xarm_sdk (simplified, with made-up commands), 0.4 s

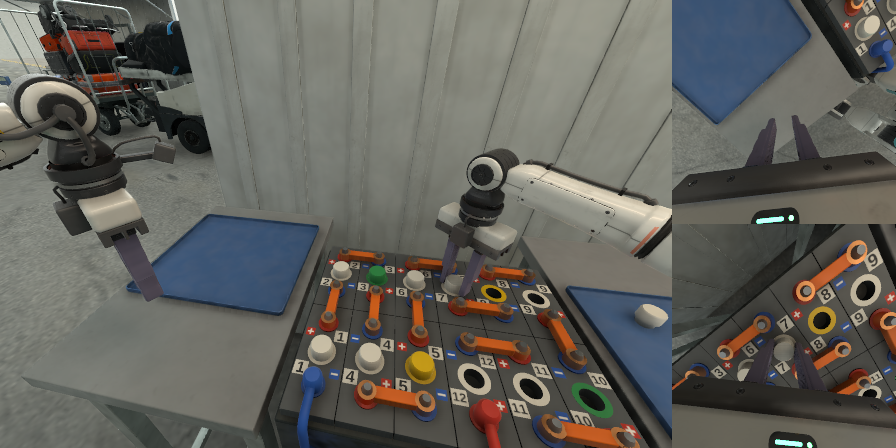R 545 -323 35, 0 0 -100, -89 -45 0, 36. L 500 242 151, 0 0 -100, -77 -64 0, 30. Base. Camera 158 -12 462, 83 -11 -54, -13 -99 0
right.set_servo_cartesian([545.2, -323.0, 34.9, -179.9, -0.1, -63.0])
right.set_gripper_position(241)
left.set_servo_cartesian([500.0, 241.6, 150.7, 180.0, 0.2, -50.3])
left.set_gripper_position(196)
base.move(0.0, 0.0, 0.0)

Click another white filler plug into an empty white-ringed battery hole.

right.set_servo_cartesian([545.3, -323.0, 35.2, -179.9, -0.2, -63.1])
right.set_gripper_position(334)
left.set_servo_cartesian([499.9, 241.5, 150.8, 180.0, 0.1, -50.3])
base.move(-0.1, 0.0, 0.0)
